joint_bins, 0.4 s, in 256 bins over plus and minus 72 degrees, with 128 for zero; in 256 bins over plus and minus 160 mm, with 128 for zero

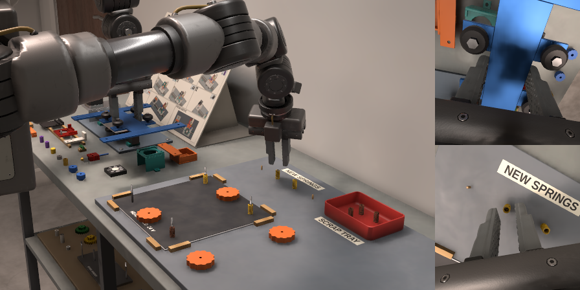R joints 95 -10 -116 49 -56 16 108, 668 50 922, 20 21 -96, 74 -67 0, 20. L joints 118 40 -124 134 -65 5 96, 402 277 975, 0 0 -100, -99 -13 0, 44. Torso joints 741. Camera 15 -1104 1456, 38 86 -36, 91 -41 -1

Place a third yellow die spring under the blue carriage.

128 127 128 128 128 128 128 45 128 128 128 128 128 128 128 78 128
